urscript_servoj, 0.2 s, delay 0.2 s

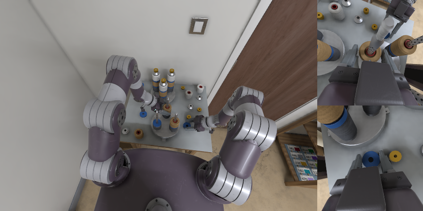R joints 20 53 43 80 -104 -46 6, 401 -144 20, 11 70 -70, 99 -16 -1, 53. L joints -5 45 24 99 -87 -43 17, 454 4 122, 13 -69 -71, -98 -17 -1, 71. Torso joints 795. Base. Camera 13 7 838, 54 6 -84, 12 -99 0
servoj([0.3405, 0.9165, 0.7540, 1.4027, -1.8177, -0.8085, 0.1020]) # right
rq_move(112) # right
servoj([-0.0817, 0.7800, 0.4114, 1.7340, -1.5241, -0.7479, 0.2907]) # left
rq_move(61) # left
set_torso([0.795])
set_base([0.000, 0.000, 0.0000])

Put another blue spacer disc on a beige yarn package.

servoj([0.3412, 0.8449, 0.7527, 1.4628, -1.8293, -0.8116, 0.1182]) # right
rq_move(138) # right
servoj([-0.0541, 0.7721, 0.4159, 1.7459, -1.5414, -0.7541, 0.2765]) # left
set_base([0.000, 0.000, 0.0001])
